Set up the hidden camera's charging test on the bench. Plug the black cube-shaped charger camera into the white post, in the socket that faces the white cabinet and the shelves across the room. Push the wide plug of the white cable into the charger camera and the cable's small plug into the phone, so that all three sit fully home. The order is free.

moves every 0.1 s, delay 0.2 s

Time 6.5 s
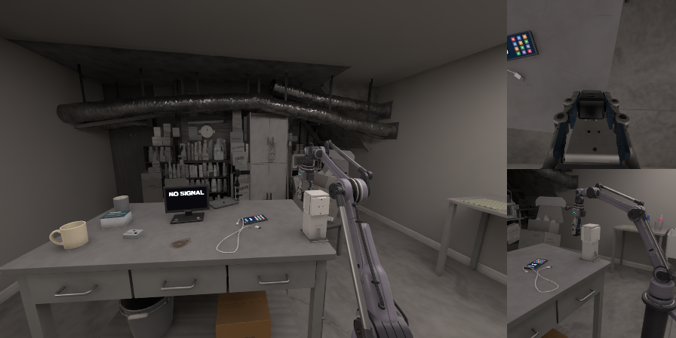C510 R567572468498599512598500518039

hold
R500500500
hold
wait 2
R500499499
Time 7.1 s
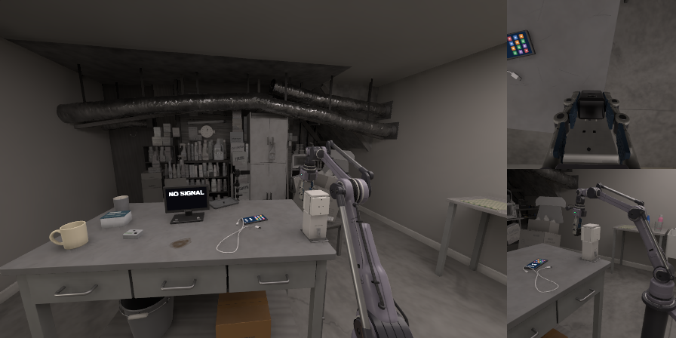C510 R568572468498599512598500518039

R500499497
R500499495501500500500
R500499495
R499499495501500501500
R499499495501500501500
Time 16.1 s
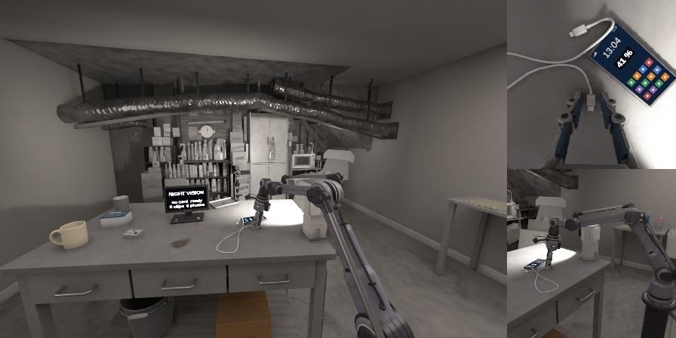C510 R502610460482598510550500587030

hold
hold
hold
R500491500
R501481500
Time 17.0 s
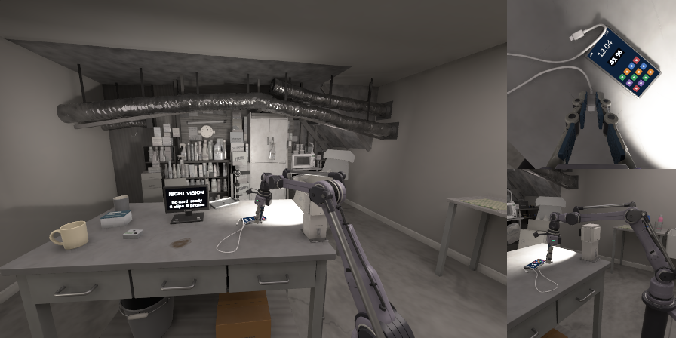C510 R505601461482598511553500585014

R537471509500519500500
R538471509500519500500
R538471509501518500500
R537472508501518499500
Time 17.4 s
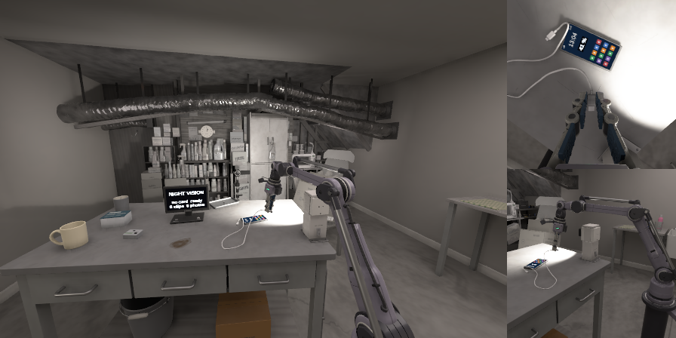C510 R520587464486598515574501567014

R537472508500519499500
R537472508500519500500
R538473508500518500500
R540476508500517500500
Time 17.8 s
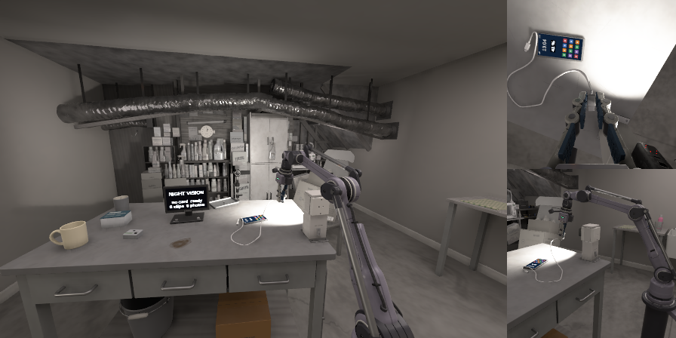C510 R537575468491598518590500544014

R544483507500514500500
R546492506501510500500
R540498503501506499500
R531500500500504499500
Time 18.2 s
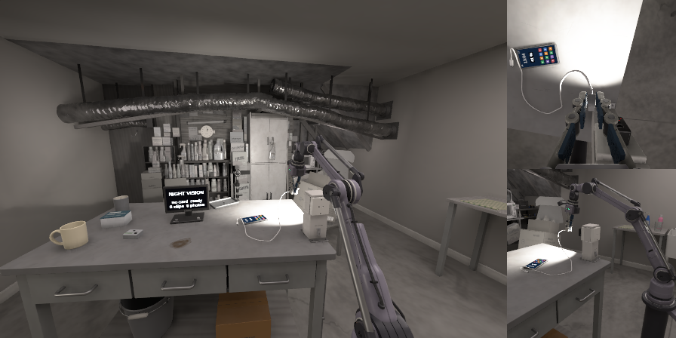C510 R555565471495598520597501523014

R520501497
R511502494
R504501495
hold
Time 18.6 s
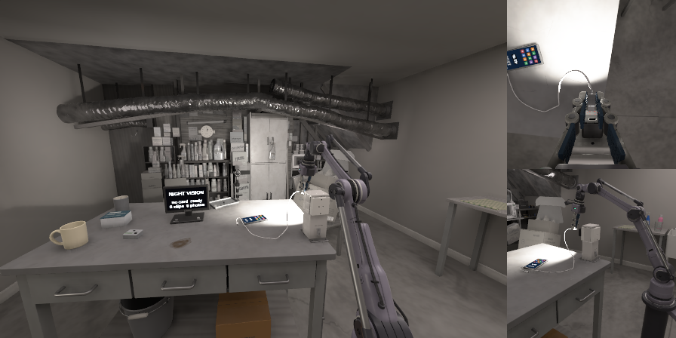C510 R566566471496598520598500518014

R500500500
hold
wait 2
R500500498
R500499497
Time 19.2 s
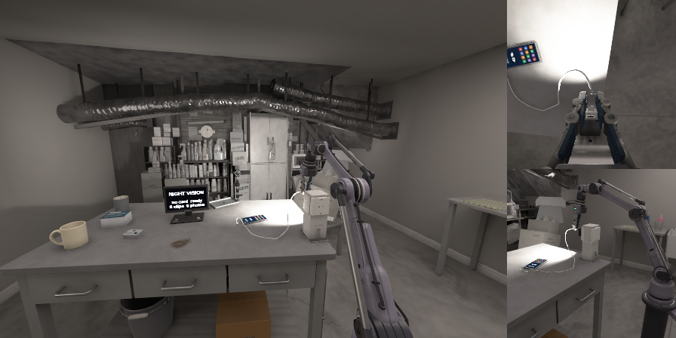C510 R567566470497598520598500518014

R500499497
R500500496
R501500495
R501500495
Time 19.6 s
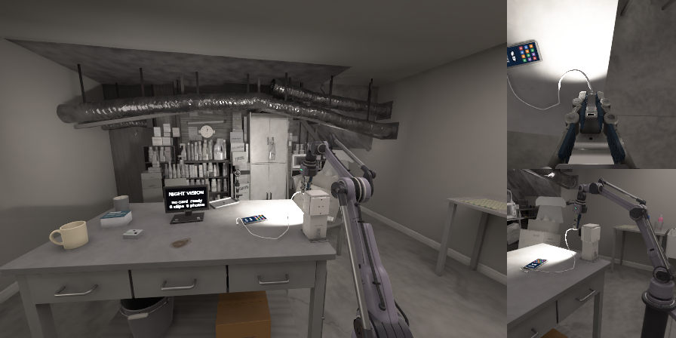C510 R567566469497598520598500518014

R501500495
R501500495
R501500495
R501500495
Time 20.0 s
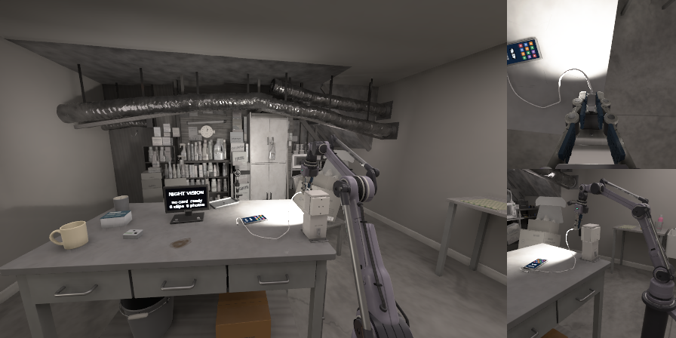C510 R568566467497598521598500518014

R501500494
R501500493
R502500492
R502500493
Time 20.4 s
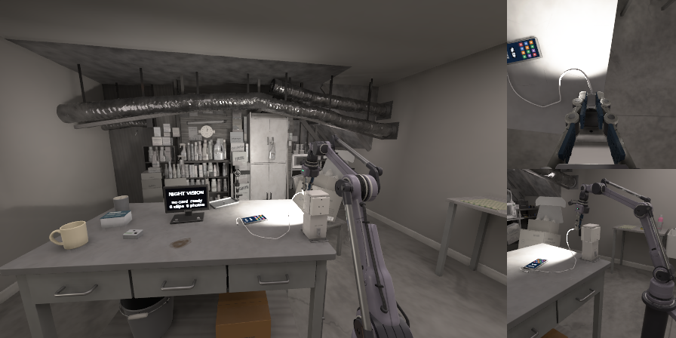C510 R568566465496598521598500518014

R501500495
R500500500499500500500
hold
hold
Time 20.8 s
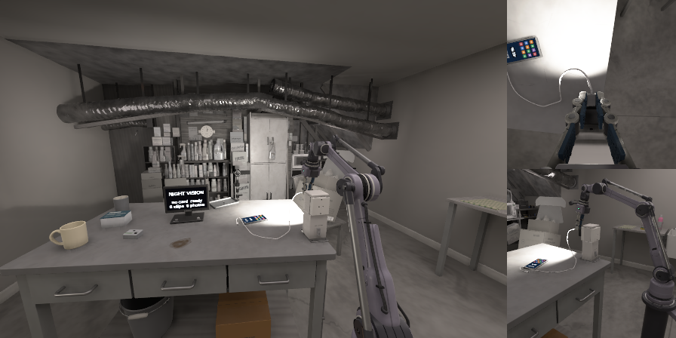C510 R568566464496597522598500518014

hold
hold
hold
R500500499499500500519
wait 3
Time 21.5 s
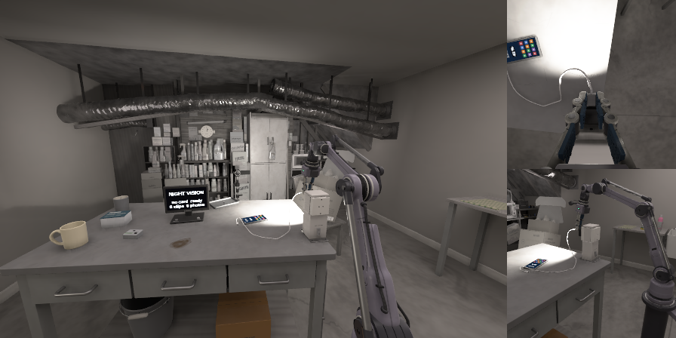C510 R568566465496598521598500518015

hold
hold
R498489502500499500540
R491479503500497500540
R471484502502491502540
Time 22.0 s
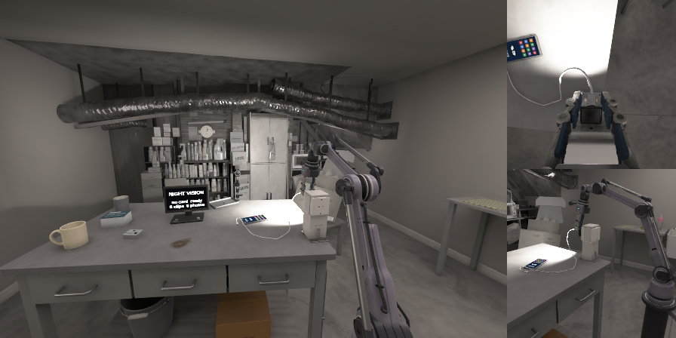C510 R568566464496598520598500518034

R451495500503485504540
R442502500503482505500
R441506502503479505500
R443514505504474506500
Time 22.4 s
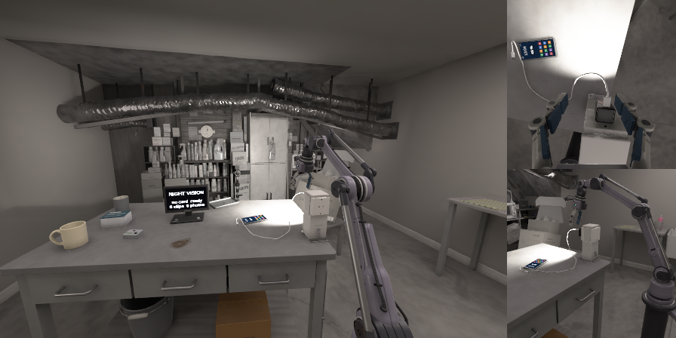C510 R556560465491597522595502530088

R447523509505470507500
R451530512506467509500
R453534514506464510500
R453535515506463509500
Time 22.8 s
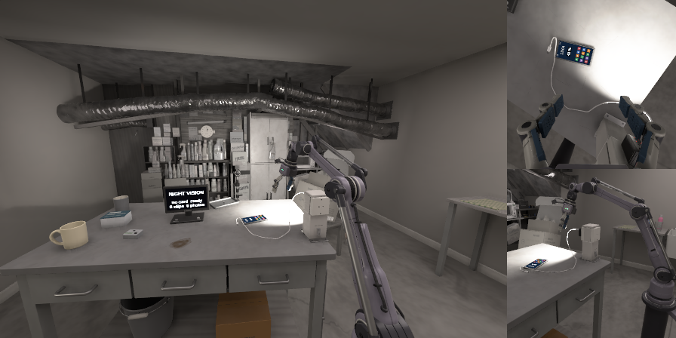C510 R532566467475595520577507563093

R454536515506463509500
R459538514506463509500
R465539513506464509500
R479535511505472507500
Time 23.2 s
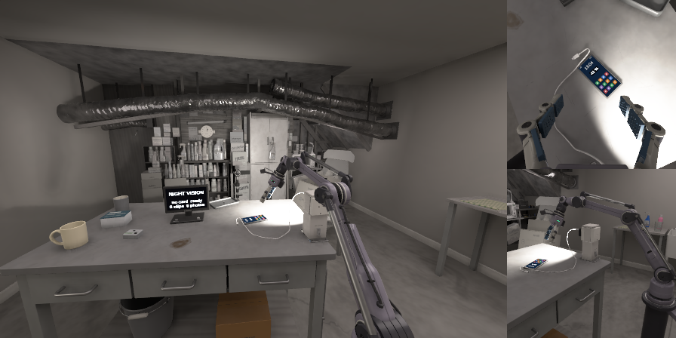C510 R511581473454588509532507594093

R492530508503480505500
R499521505502487503500
R500513503501492502500
hold
